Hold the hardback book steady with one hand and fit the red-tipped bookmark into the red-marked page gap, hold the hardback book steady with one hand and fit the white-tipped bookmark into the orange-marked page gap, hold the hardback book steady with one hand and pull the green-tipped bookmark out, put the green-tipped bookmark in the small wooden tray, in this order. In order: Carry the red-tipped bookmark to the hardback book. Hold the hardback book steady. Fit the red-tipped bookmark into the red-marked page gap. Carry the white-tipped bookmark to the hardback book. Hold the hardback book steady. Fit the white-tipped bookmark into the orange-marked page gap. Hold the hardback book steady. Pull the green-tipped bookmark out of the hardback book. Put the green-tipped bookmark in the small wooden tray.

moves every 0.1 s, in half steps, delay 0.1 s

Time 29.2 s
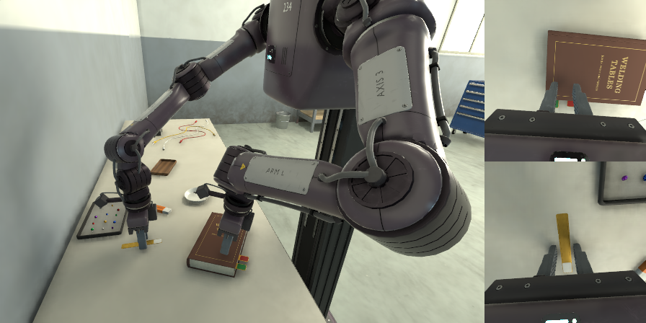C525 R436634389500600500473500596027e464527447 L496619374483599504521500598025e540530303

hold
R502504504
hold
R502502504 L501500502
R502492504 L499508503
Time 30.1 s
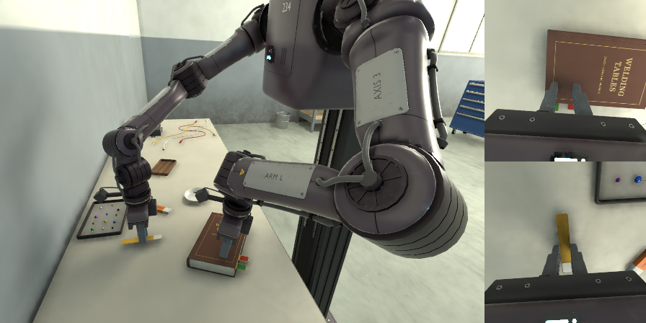C525 R437628390499600500471500596017e461525453 L496623373484599504521499598025e540531303

R575466569502456499500e480488587 L505514502
R588484583502448499500e491494591 L507512501
R592492585501446497500e500494586 L507516501
R592498585501446497500e503492580 L510522502
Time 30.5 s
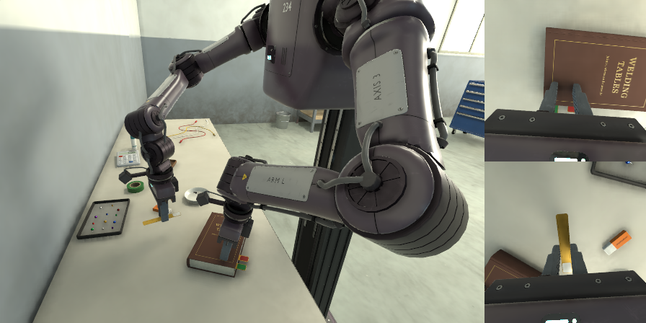C525 R451619403499600500444500583017e457522472 L496625374483598504521500598025e541531303

R591498583502446499500e505490574 L512526501
R591496583502446499500e508490568
R589496580501448497500e511488564
R580496571499454498500e513488556
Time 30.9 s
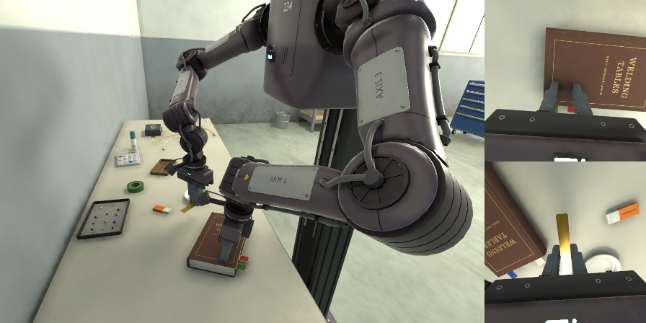C525 R472618422499600500415500552017e458519489 L496625374482598504521500598025e541531303

R568496561500460500500
R547496543500472500500
R529498525502484499500
R513498511502492499500
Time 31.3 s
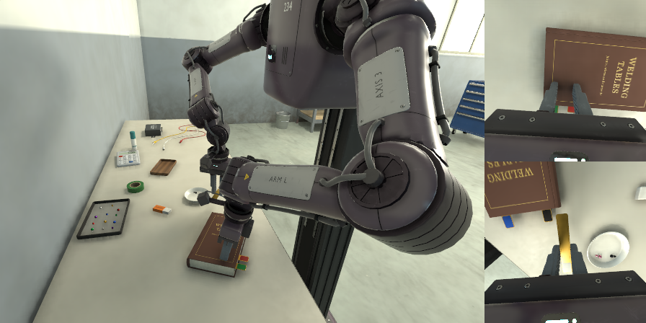C525 R486617435500600499403500525017e461517500 L496625374482598504521500598025e541531303

R505498504
hold
hold
R508502498
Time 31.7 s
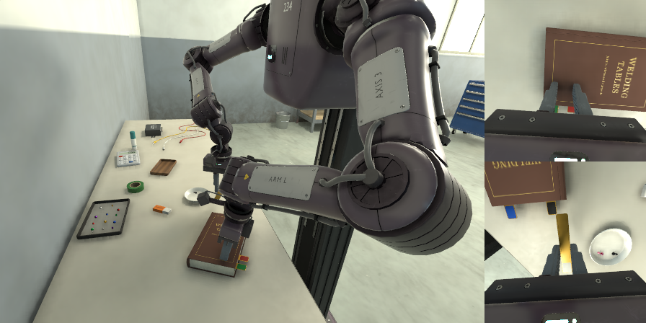C525 R488617437500600500402500521017e462517500 L496625374482598504521500598025e541531303

R518506495
R532512492
R545518490
R553524488
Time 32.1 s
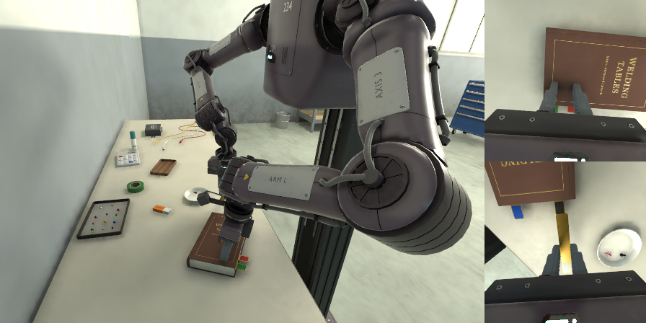C525 R493619436500600500402500521017e462520499 L496625374482598504521500598025e541531303

R553528486
R535534489e506524477
R514536493
R502526490
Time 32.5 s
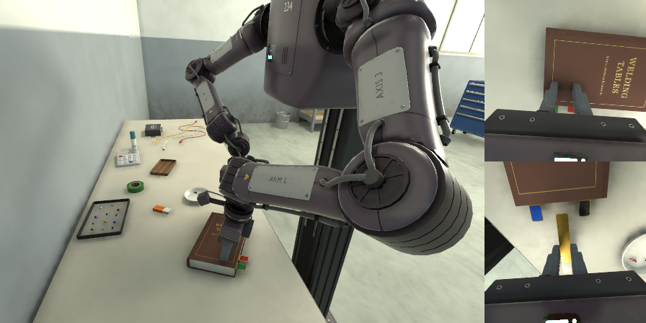C525 R502627433500600500402500521017e464527493 L496625374482598504521500598025e541531303

R497510486
R497502486
R498500488
hold
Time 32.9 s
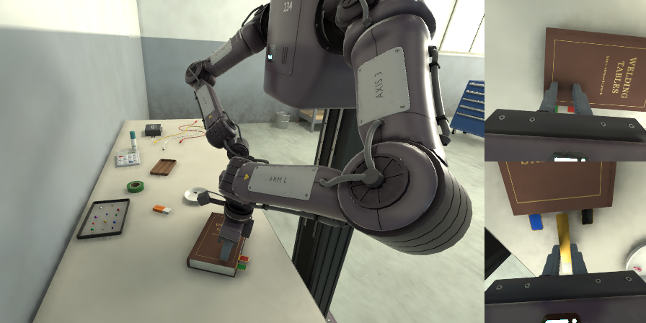C525 R502629430500600500402500521017e465529489 L496625374482598504521500598025e541531303

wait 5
R501498502
hold
hold
hold
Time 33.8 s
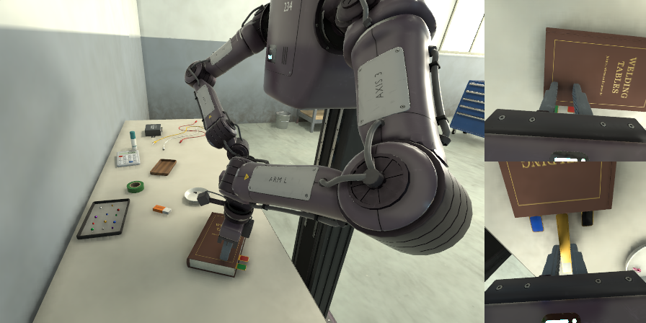C525 R502629430500600500402500521017e464529490 L496625374482598504521500598025e541531303

R501500497
R501500493
R500500491
R498500492
R498500492
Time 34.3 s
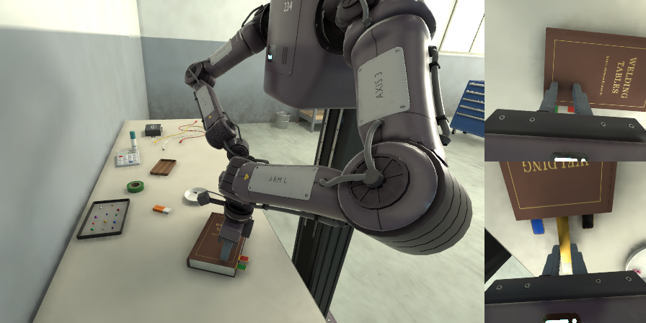C525 R501629429500600500402500521017e464529488 L496625374482598504521500598025e541531303

R499500489
R498500483
R497500477
R495500473
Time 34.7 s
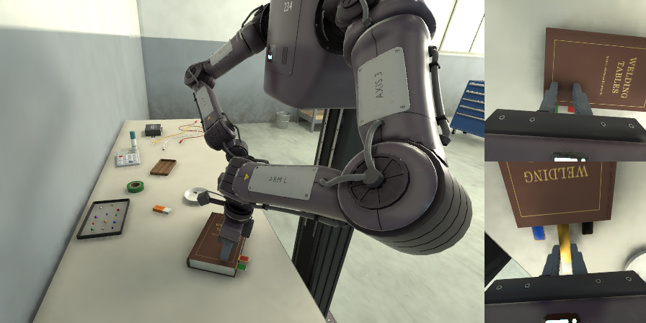C525 R501629426500600500402500521017e464530486 L496625374482598504521500598025e541531303

R495500473
R496500479
R498500488
R499500494
